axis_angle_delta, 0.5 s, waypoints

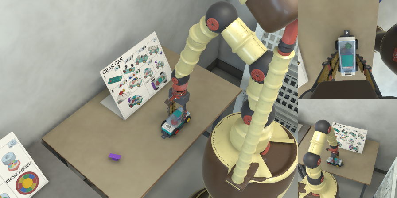R 411 -13 76, -1 0 -100, -100 1 1, 58. Base. Camera -193 903 1446, 43 -50 -75, -76 -64 -1

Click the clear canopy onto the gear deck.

position: 0.1 0.1 -0.5; rotation: 0.05 0.20 -0.98 0.4; gripper: 7.2
base: 0.0 0.0 0.0
